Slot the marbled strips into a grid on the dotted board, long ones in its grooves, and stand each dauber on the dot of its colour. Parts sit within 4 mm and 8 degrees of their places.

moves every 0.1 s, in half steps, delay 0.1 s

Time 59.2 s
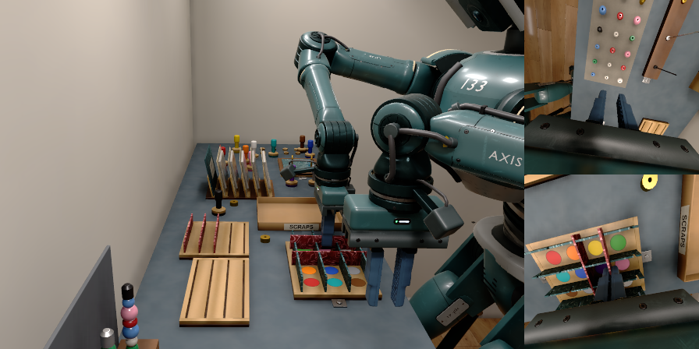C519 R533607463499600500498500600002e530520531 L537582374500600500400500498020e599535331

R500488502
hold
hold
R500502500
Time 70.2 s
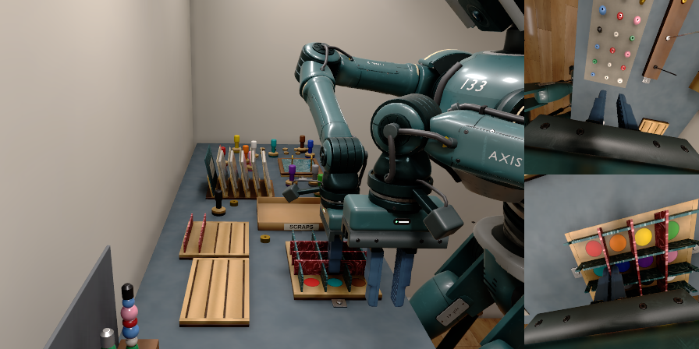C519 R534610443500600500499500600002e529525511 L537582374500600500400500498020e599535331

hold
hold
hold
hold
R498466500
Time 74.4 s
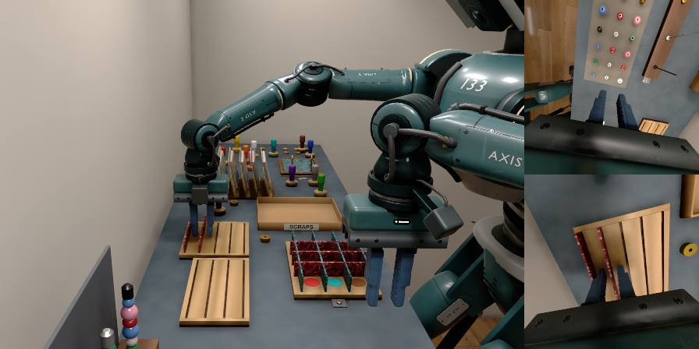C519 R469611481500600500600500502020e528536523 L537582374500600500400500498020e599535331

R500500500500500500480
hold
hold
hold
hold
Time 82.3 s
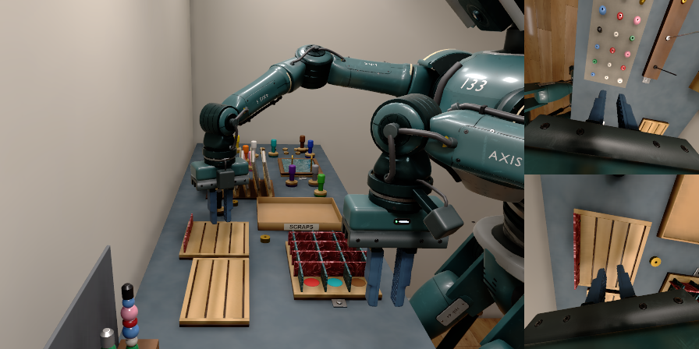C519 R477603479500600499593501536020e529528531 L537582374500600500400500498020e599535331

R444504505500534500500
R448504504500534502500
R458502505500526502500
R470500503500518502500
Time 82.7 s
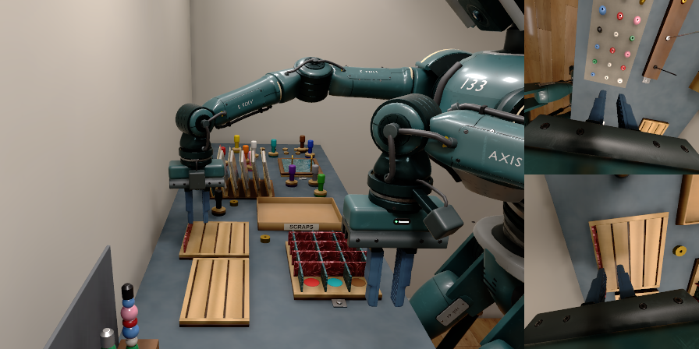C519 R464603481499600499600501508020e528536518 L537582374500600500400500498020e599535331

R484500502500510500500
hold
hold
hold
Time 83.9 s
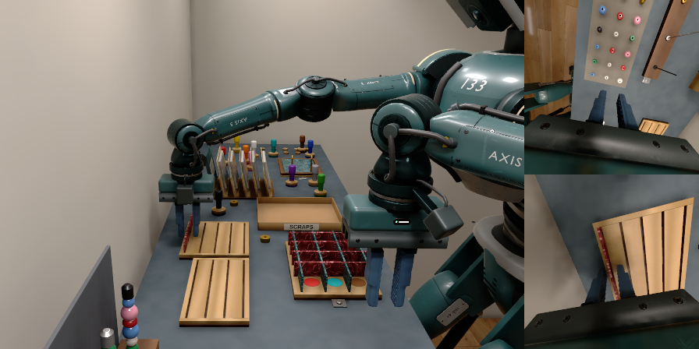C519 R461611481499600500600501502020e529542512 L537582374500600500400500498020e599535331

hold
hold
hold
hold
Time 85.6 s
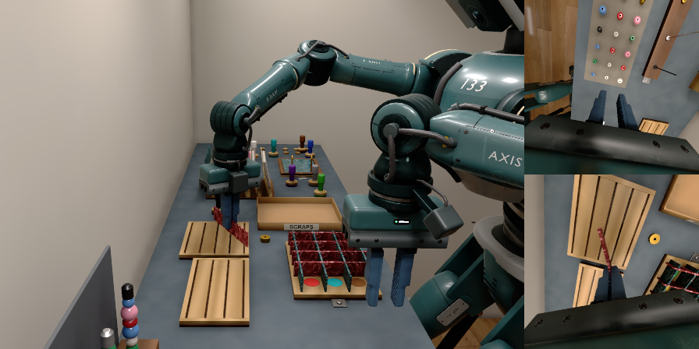C519 R488599463499600500583501556002e529523522 L537582374500600500400500498020e599535331

R559496460500464498500
R561498460500464498500
R561498460500462500500
R558496458500462500500
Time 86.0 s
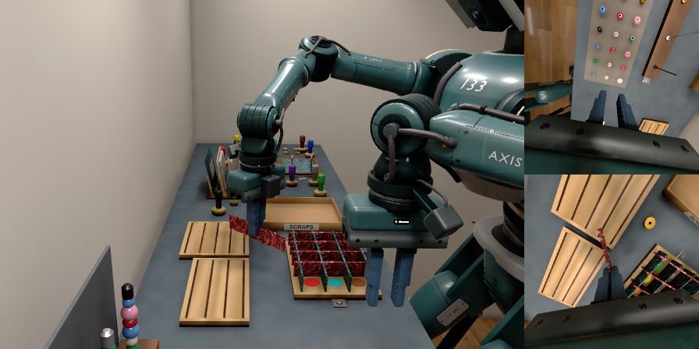C519 R499598455499600500566501575002e529521521 L537582374500600500400500498020e599535331

R558496458500464498500
R559496460500464498500
R561498460498464500500e504492473
R560496458498464500500e505490469
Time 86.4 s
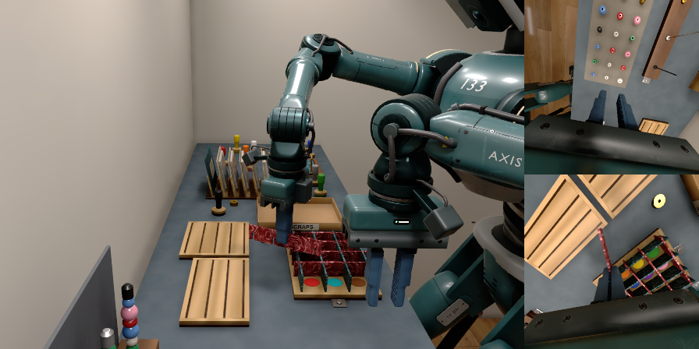C519 R512598447499600500543501590002e530520516 L537582374500600500400500498020e599535331

R560496458500462500500
R559498460500462500500
R557500463500466500500
R551504466500470498500
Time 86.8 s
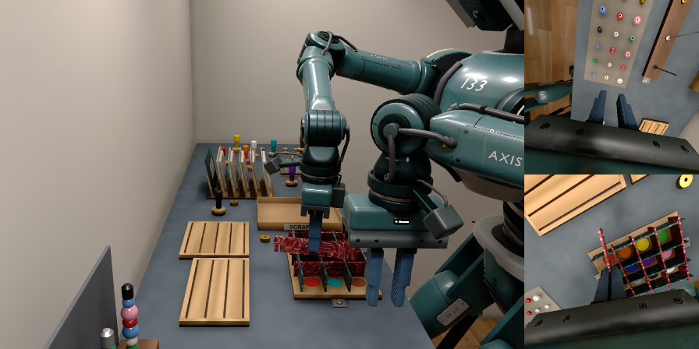C519 R527597437499600499513501599002e531519507 L537582374500600500400500498020e599535331

R537514476500478498500
R518522487500488500500
R507516495
R502504500500498500500
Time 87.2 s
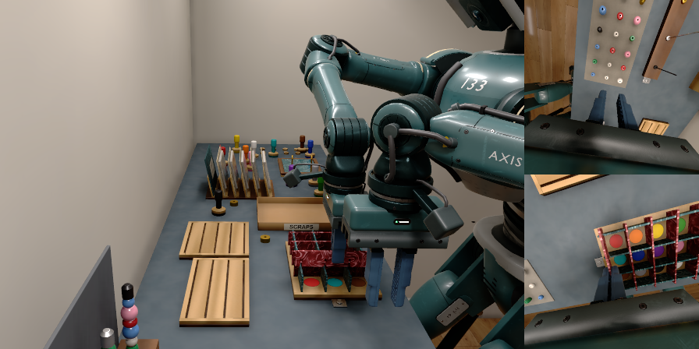C519 R534600432499600499499501600002e532521503 L537582374500600500400500498020e599535331

R500500500
hold
R500502500
R500510500
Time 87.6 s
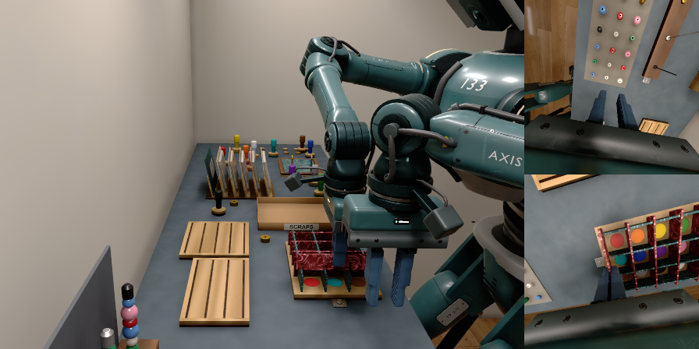C519 R534601432500600499498501600002e532521503 L537582374500600500400500498020e599535331

R500520500
R500524500
R500524500
R500520500
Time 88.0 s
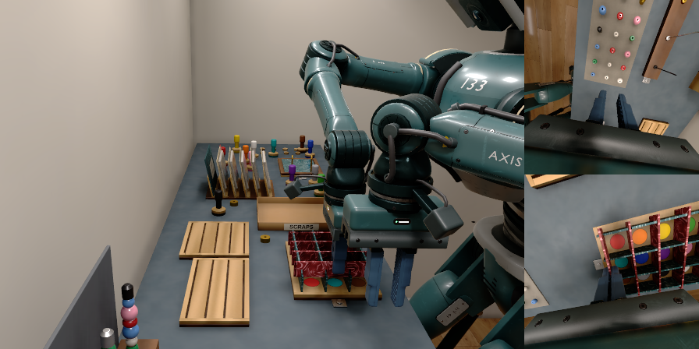C519 R534605432500600499498501600002e532523503 L537582374500600500400500498020e599535331

R500516500
hold
hold
R500500500
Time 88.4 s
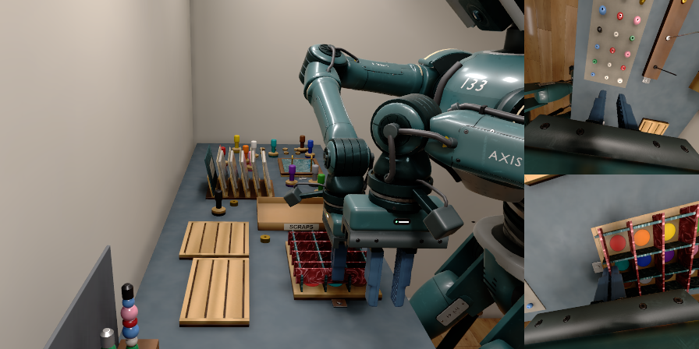C519 R534607432500600499498501600002e531525502 L537582374500600500400500498020e599535331

hold
R500502500
R500508500
R500514500
R500514500
R500510500500500500518
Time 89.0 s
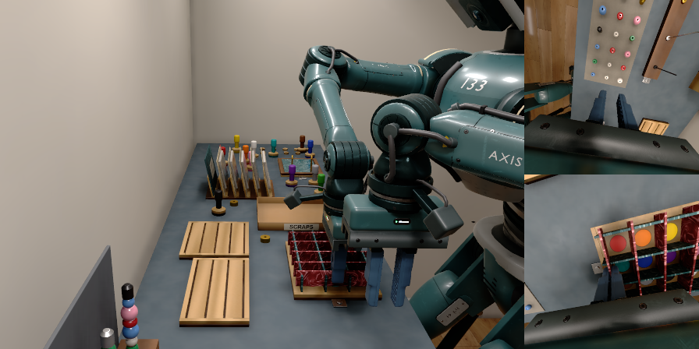C519 R534609432500600499498501600002e531526502 L537582374500600500400500498020e599535331

R500506500
hold
hold
hold
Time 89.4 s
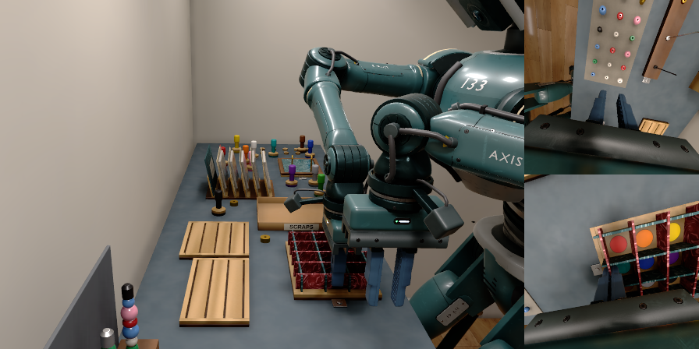C519 R534610432499600499498501600002e531527502 L537582374500600500400500498020e599535331

hold
hold
hold
hold
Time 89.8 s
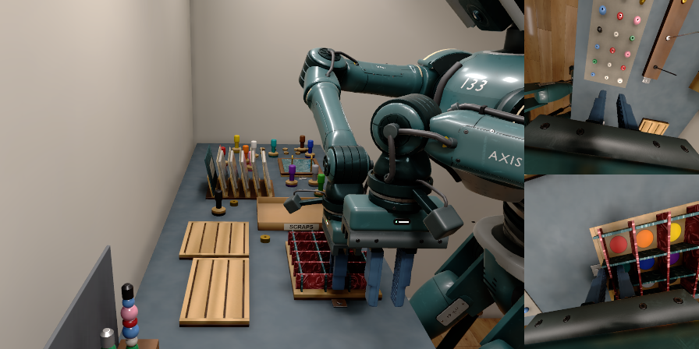C519 R534611432500600499498501600020e531527502 L537582374500600500400500498020e599535331

hold
R498468502500502500512
R493440509
R474448539500506500500
R454472570502512500500e492474566
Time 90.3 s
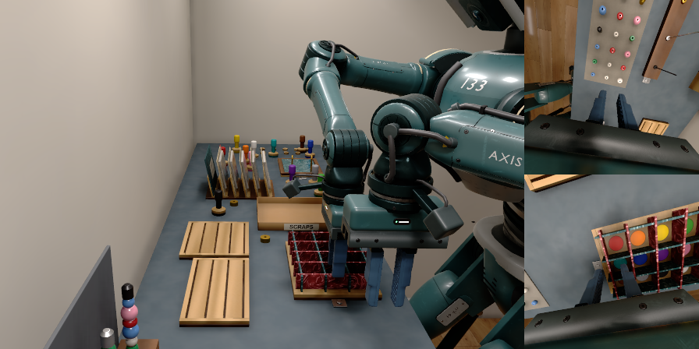C519 R531602436499600499500501600032e531522507 L537582374499600500400499498020e599535331

R444488584500514500500e494478576
R443494586500514500500
R443498588502514500500
R441500588502514500500
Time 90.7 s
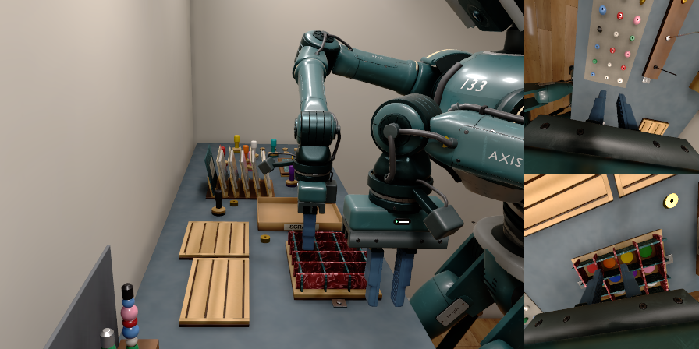C519 R521600452499600499510501600032e530519520 L537582374500600500400500498020e599535331

R441498588500514500500
R443498586500514500500
R443498586502516500500
R443498586502516500500
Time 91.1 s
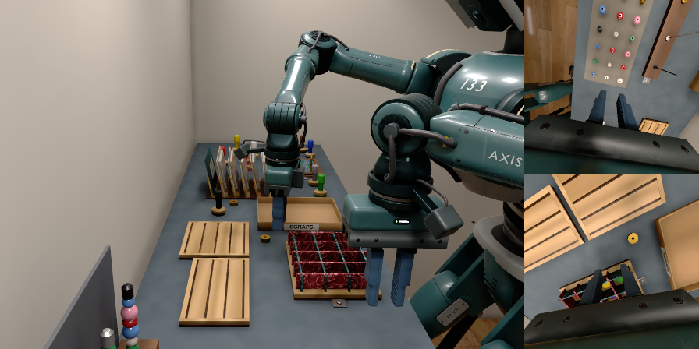C519 R506599473500600499522501597032e532520539 L537582374500600500400500498020e599535331

R443498586500514500500
R443498588500514500500e516500550
R443498588502514500500
R444498584502514500500
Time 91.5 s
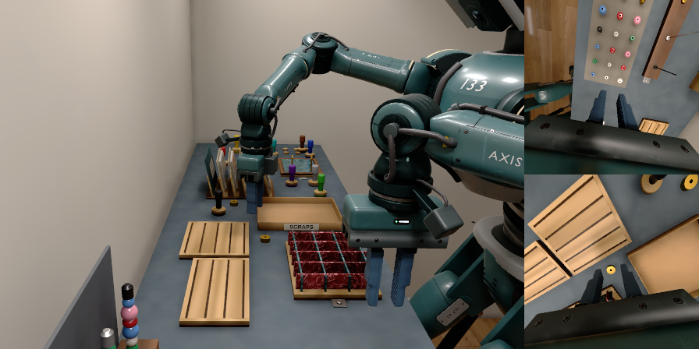C519 R495599490500600499531501595032e534520548 L537582374500600500400500498020e599535331

R445498586502514500500
R443498588500514500500
R444498584500514500500
R449498577500514500500
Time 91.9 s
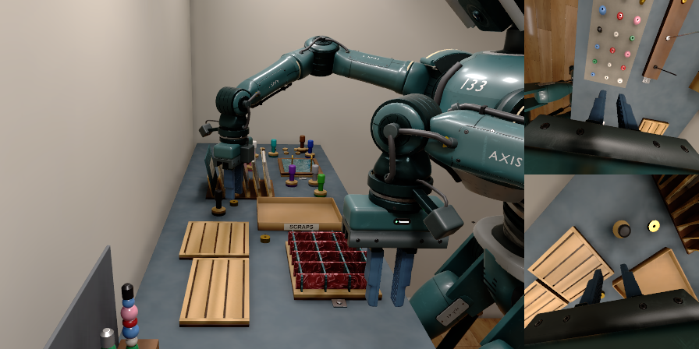C519 R483598508500600499541501591032e537523556 L537582374500600500400500498020e599535331

R459498561502512500500
R470500543502508500500
R483500523
hold
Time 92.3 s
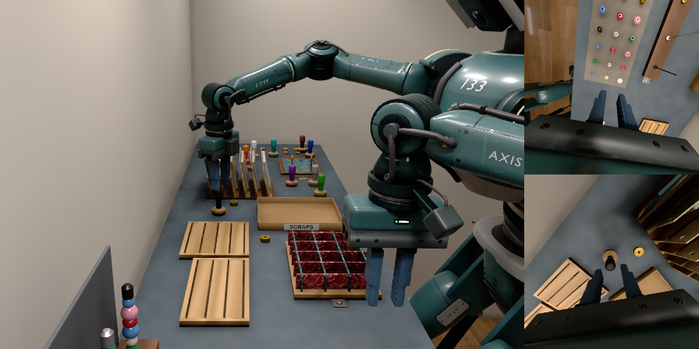C519 R475598520501600500548500588032e537525558 L537582374500600500400500498020e599535331

hold
hold
R497514496
R495530493
R497538494
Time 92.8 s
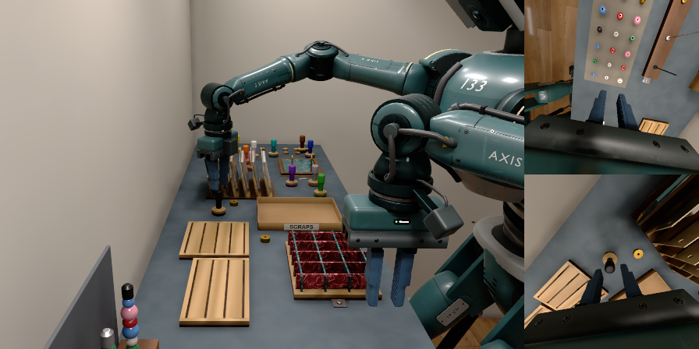C519 R474599520500600500548500588032e537526558 L537582374500600500400500498020e599535331

R500532498e497508494
R500518500
hold
hold
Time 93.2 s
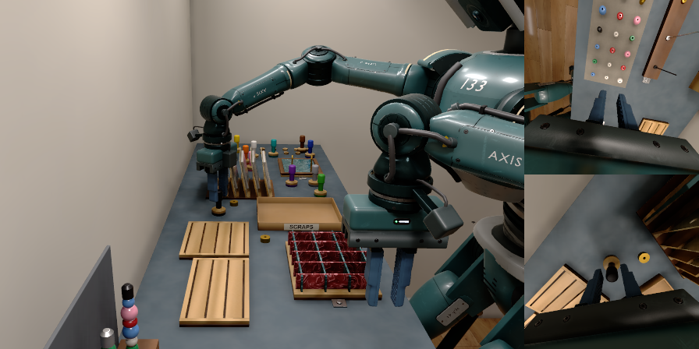C519 R474605520500600500548500588032e536529556 L537582374500600500400500498020e599535331

R500500500500500500482
hold
hold
hold
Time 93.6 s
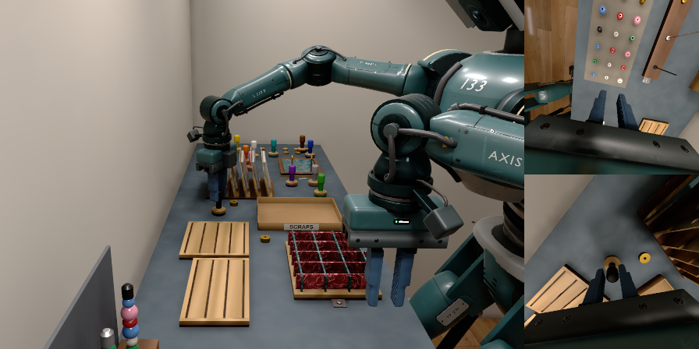C519 R474605520500600500548500588021e536529556 L537582374500600500400500498020e599535331

hold
hold
R500466500500500500493
R505434495
R528432473
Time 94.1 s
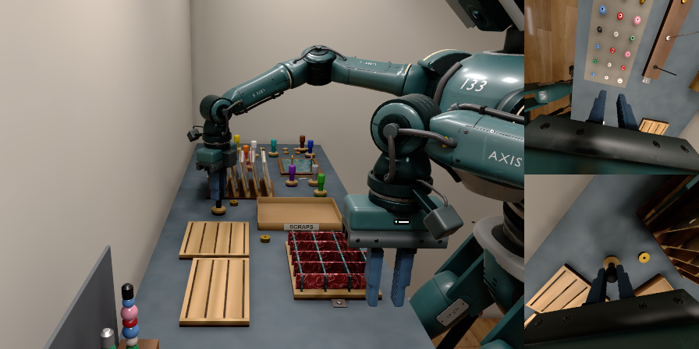C519 R474603520500600500548500588019e536528556 L537582374500600500400500498020e599535331

R555454451500500500504
R573476438
R580490431
R580496429500500500500e505474495
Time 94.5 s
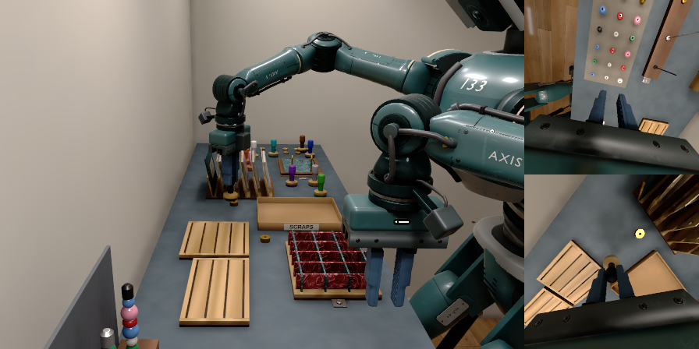C519 R484592511500600500548500588019e539520559 L537582374500600500400500498020e599535331

R580494427498500500500e502472488
R582494428
R582496426
R582496426
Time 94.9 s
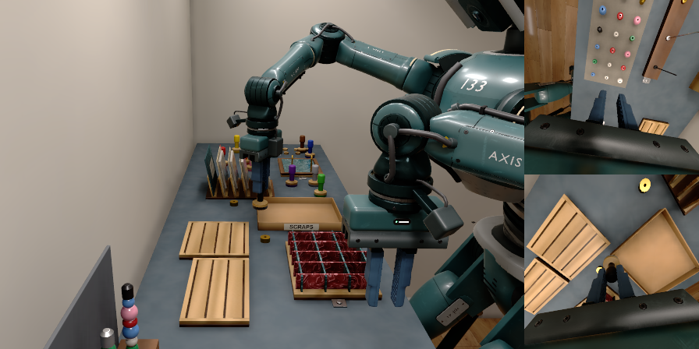C519 R502591495499600500548500588019e539514557 L537582374500600500400500498020e599535331

R582494428
R580494429
R580494429e489476445
R580494427
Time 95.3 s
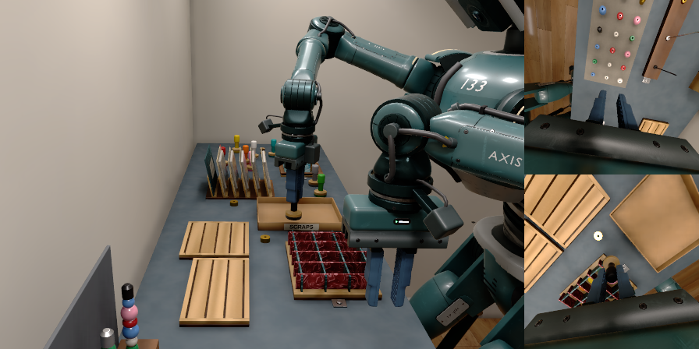C519 R522590478500600500548500588019e536509545 L537582374500600500400500498020e599535331

R580496429498500500500
R577500433
R569502439
R548512458
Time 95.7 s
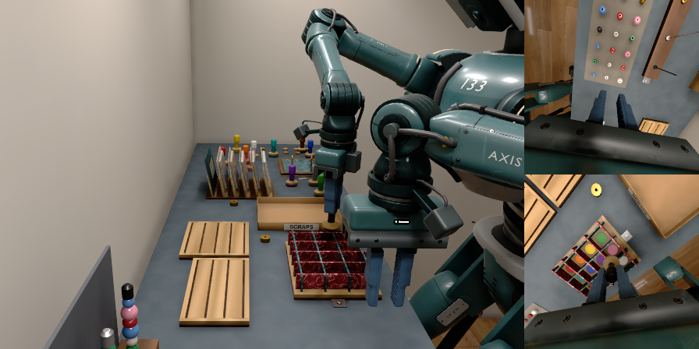C519 R539590463499600500548500588019e534506530 L537582374500600500400500498020e599535331

R525520478
R509514493
R502504498
hold
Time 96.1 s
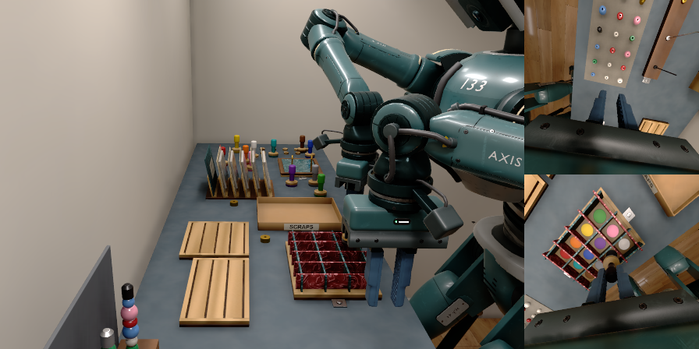C519 R544593458500600500548500588019e534507526 L537582374500600500400500498020e599535331

hold
R496510503
R497520505502500502500e499502492
R498528502e496506488
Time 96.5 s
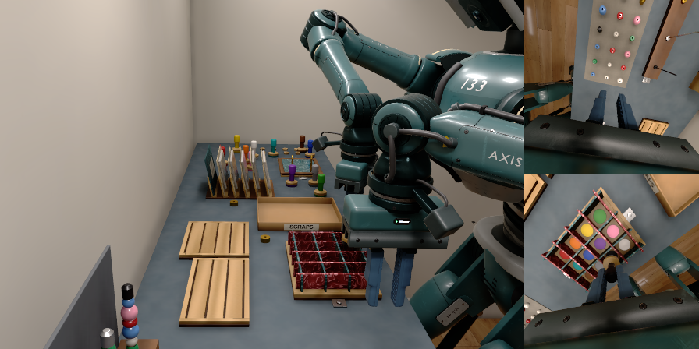C519 R544595459499600500548500588019e533508525 L537582374500600500400500498020e599535331

R500532500e494514489
R500534500e494516489
R500528500
R500518500
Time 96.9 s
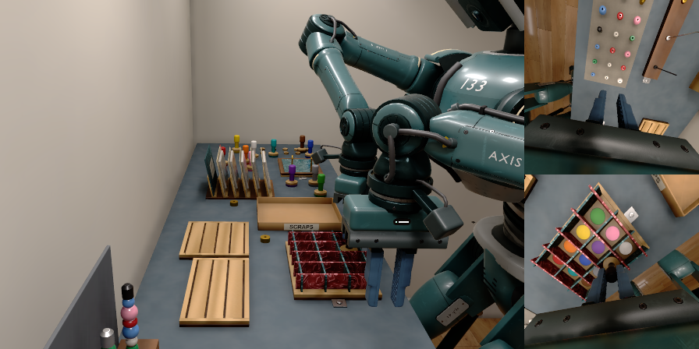C519 R544601459499600501548500588019e532510523 L537582374500600500400500498020e599535331

R500512500
hold
hold
R500500500500500500513
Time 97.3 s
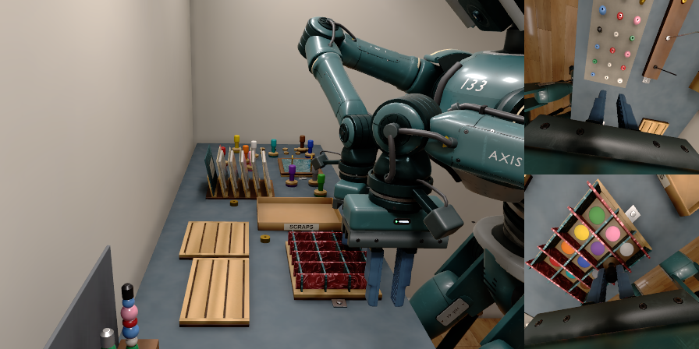C519 R544603459499600501548500588019e532512523 L537582374500600500400500498020e599535331

hold
hold
hold
hold
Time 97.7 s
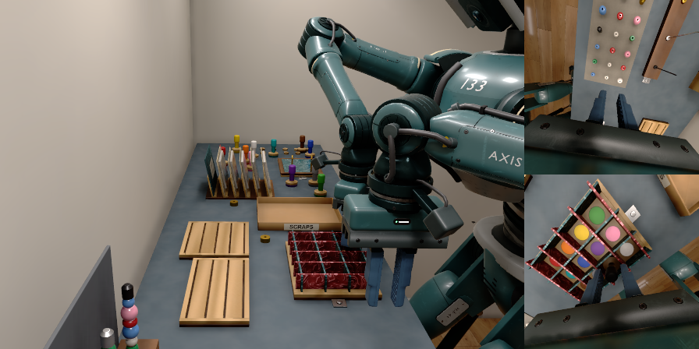C519 R544603459499600501548500588032e532512523 L537582374500600500400500498020e599535331

hold
R500468502
R500440510
R497448543
R497474582
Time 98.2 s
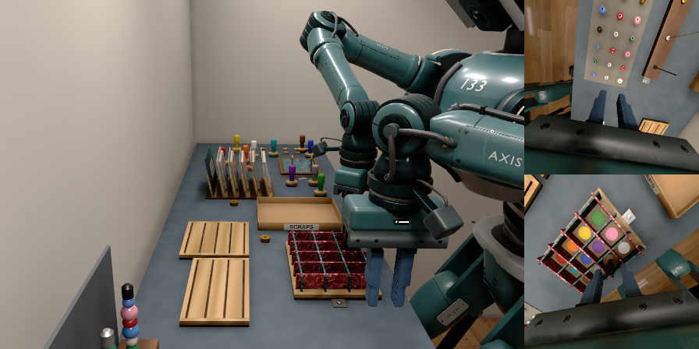C519 R544595460499600500548500588032e533509525 L537582374500600500400500498020e599535331

R495494600e522490602
R496502602e530492601
R496506602
R496506604
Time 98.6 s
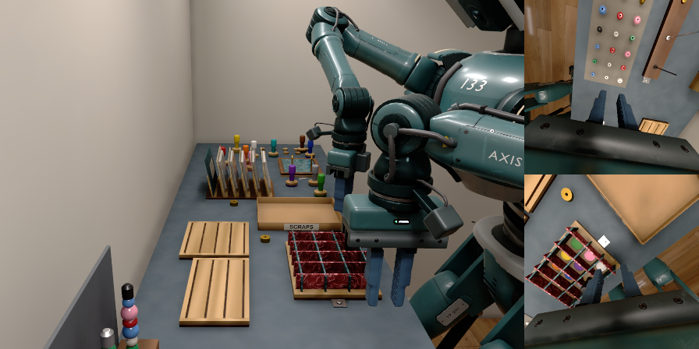C519 R543594482499600500548501588032e538506546 L537582374500600500400500498020e599535331

R496506606
R496506604e565516603
R496506604502500498500e573534604
R496506604e583554604
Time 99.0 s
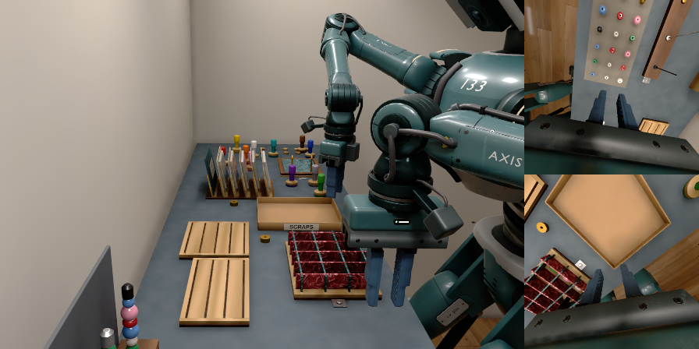C519 R542595504499600500548501588032e550509569 L537582374500600500400500498020e599535331

R496506604e592568597
R496506604e603576587
R496506606e608568568
R494506606
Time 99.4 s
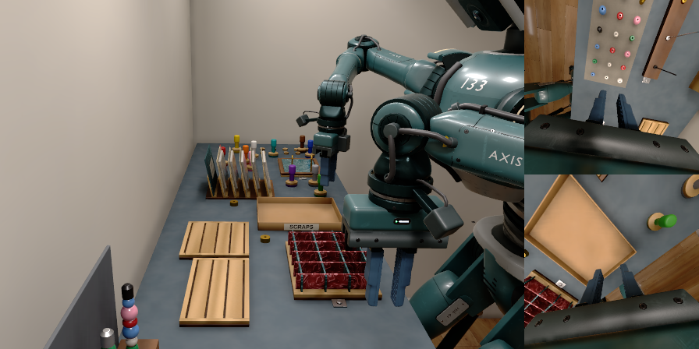C519 R541596529500600499548501588032e577527594 L537582374500600500400500498020e599535331

R494504602
R497504596
R496504578
R496502553
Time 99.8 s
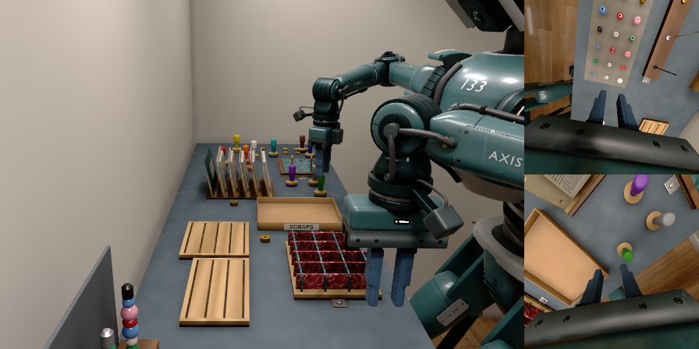C519 R541597549499600499548501588032e596536600 L537582374500600500400500498020e599535331

R496500529
R498500510502500498500
hold
hold
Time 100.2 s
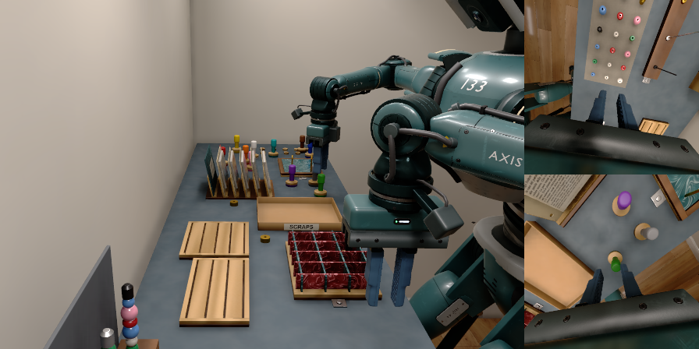C519 R540597552500600500548500588032e598537600 L537582374500600500400500498020e599535331

R507518507
R510534513
R507540509
R502536502
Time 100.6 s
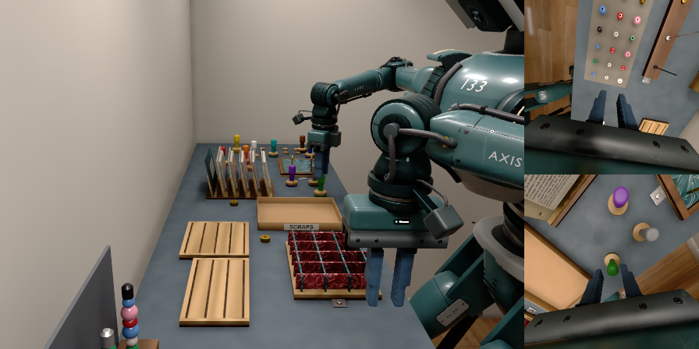C519 R541602554500600500548500588032e600538600 L537582374500600500400500498020e599535331

R500522500
hold
hold
R500500500500500502482
hold
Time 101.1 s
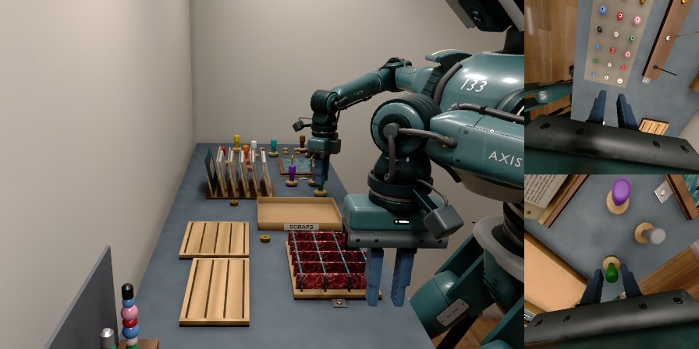C519 R542606554500600500548500588031e600539600 L537582374500600500400500498020e599535331

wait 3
R500500500500500500493
hold
hold
R500466500500500500504
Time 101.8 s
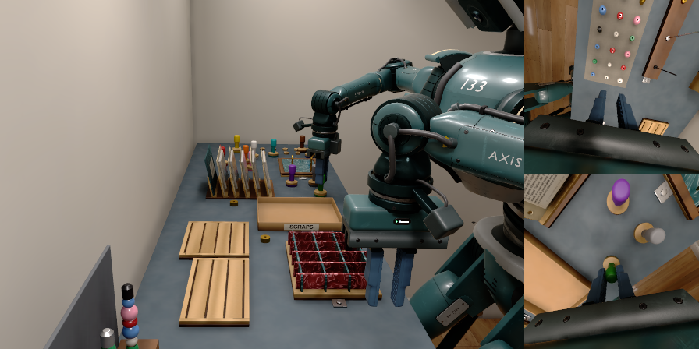C519 R542606554499600500548500588019e600539600 L537582374500600500400500498020e599535331

R499436494
R493436467
R484452436
R478472414
